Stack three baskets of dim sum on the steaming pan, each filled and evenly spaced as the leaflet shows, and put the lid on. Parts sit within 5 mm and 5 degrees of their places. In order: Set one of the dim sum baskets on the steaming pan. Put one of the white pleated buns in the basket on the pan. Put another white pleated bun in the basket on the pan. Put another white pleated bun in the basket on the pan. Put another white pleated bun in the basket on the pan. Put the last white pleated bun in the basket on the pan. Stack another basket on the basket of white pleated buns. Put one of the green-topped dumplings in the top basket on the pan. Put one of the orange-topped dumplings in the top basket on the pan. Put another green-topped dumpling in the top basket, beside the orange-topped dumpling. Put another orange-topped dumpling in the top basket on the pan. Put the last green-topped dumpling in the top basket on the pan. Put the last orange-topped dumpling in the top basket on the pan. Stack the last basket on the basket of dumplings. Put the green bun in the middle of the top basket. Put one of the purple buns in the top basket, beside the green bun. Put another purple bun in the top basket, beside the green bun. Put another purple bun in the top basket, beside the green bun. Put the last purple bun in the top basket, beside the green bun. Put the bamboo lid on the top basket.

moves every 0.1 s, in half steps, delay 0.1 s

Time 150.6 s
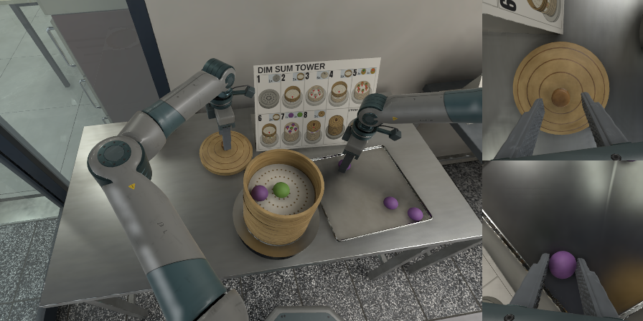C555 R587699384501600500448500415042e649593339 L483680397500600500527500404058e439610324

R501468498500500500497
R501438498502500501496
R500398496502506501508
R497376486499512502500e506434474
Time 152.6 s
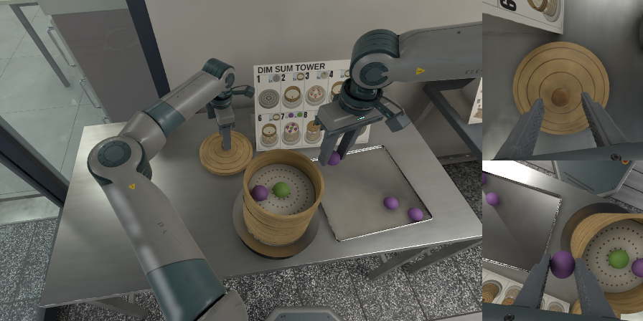C555 R549632343501600500406501465038e627544312 L483680397500600500527500404058e439611324

R399510402499530502500
R403518402499526502500
R417520411499520502500
R434518429499514502500
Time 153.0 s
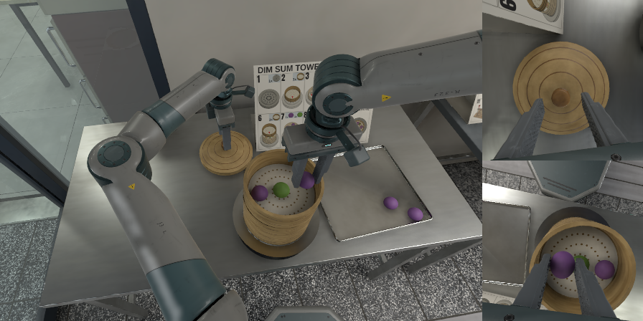C555 R532634327501600500402501481038e611539306 L483680397500600500527500404058e439611324

R458510453
R480504475
hold
hold
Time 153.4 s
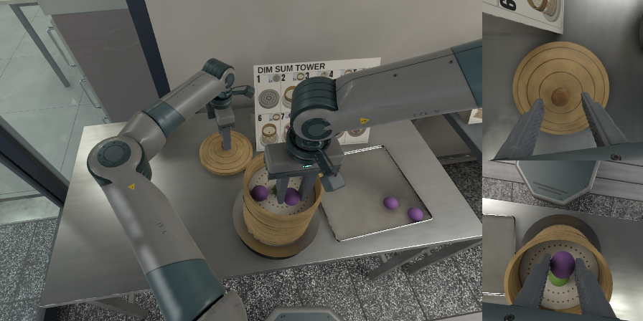C555 R525636320500600500401500485038e603538302 L483680397500600500527500404058e439611324

hold
hold
R501526496
R503554497e478514511
R503580497e472522517
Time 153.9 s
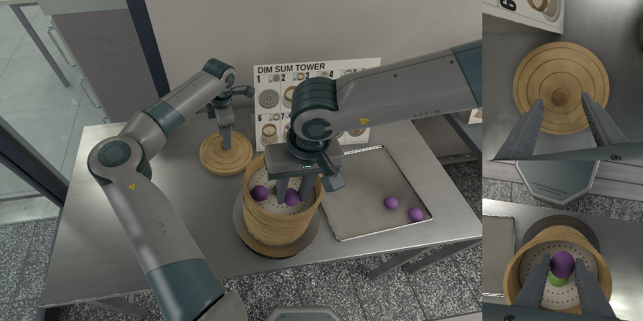C555 R525636320500600500401500485038e602538302 L483680397500600500527500404058e439611324

R503584499e468526520
R503570499e475524520
R503548499502500501510e481518516
R503526497502500501504
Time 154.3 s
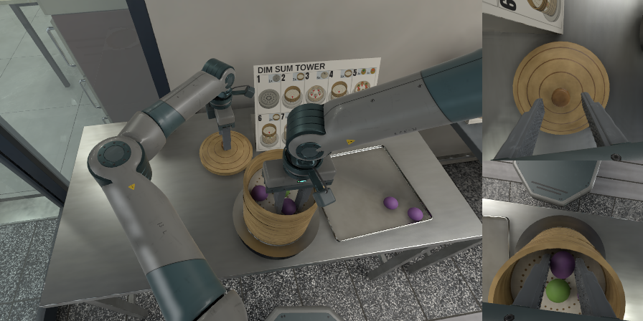C555 R525649320500600499401500485038e598541305 L483680397500600500527500404058e439611324

R501512496502500501508
hold
R501500498500500500500
hold
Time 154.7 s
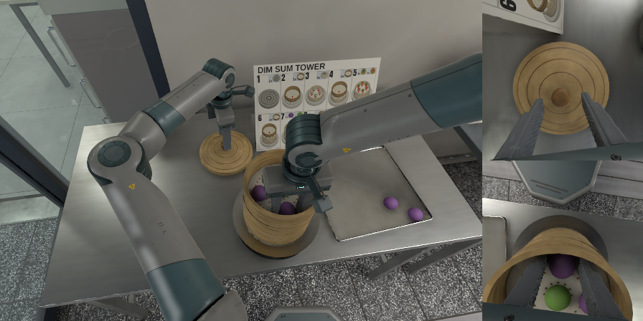C555 R525653320500600500401500485049e597542305 L483680397500600500527500404058e439610324

hold
hold
R503466497
R503434497
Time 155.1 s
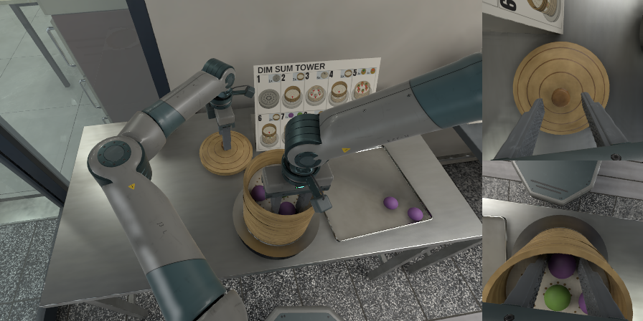C555 R525653320500600500401500485049e597542306 L483680397500600500527500404058e439611324

R509396499500498500500
R521380502500492500504
R556390505500484500500
R593416511500474500500
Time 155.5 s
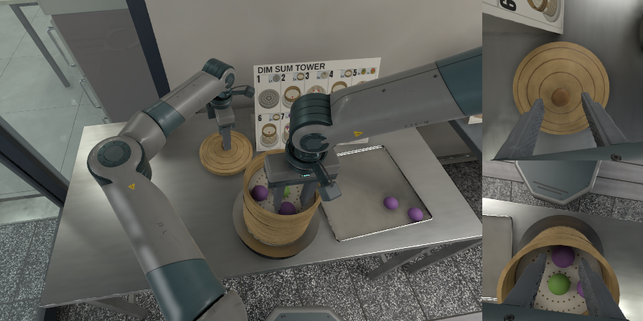C555 R526640320500600500401500484054e602538303 L483680397500600500527500404058e439610324

R624456517500468500500
R640488521500464500500e635508517
R641518524500464500500e632522524
R638540527500462500500e625534528
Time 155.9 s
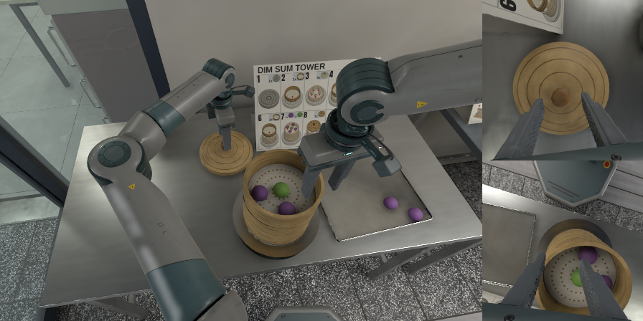C555 R542630323500600500405500469053e622536303 L483680397500600500527500404058e439611324

R632558526499460497500
R626572529499458497500
R622580529501458498500
R619586532500458500500
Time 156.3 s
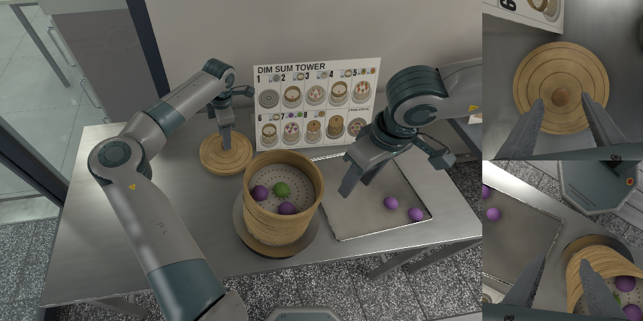C555 R564638328500600500414500448053e642542308 L483680397500600500527500404058e439611324

R614590532500460500500e597570532
R609592535500460500500
R606596536501460498500
R604598537501460498500
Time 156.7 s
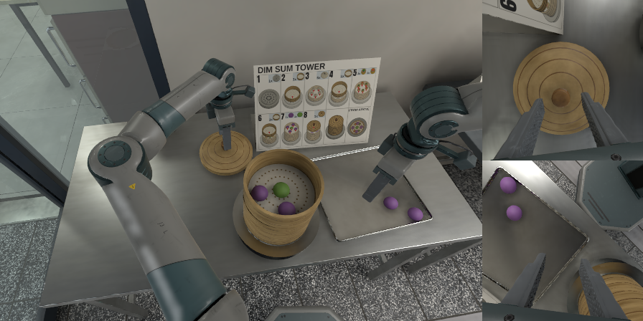C555 R580651333499600500427499432053e659553313 L483680397500600500527500404058e439610324

R601602538501460498500
R601602538503462499500e577586513
R599602537502464501500e580600510
R597600536502466501500e584608505
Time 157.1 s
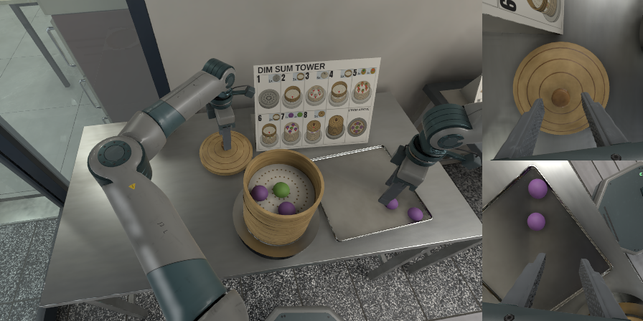C555 R599669340500600499446500416053e673567316 L483680397500600500527500404058e439611324

R586588532500474500500e572600503
R573572527501482498500e558586499
R547546517e537558500
hold
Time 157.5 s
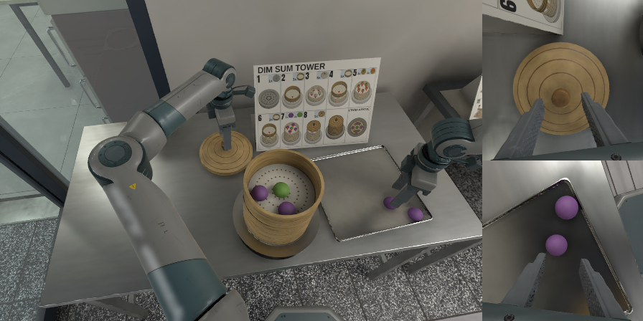C555 R613684346500600499461499408053e686583316 L483680397500600500527500404058e439611324

hold
hold
hold
hold
